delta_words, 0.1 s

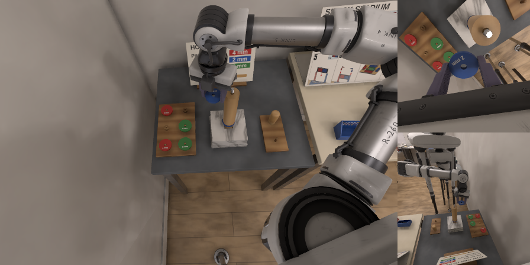R 4 502 355, 0 100 1, 92 0 -39, 49. Camera 809, -7 90 42, 100 8 0

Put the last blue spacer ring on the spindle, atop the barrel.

R right 34 up 20 near 6 ccw 6 close 4
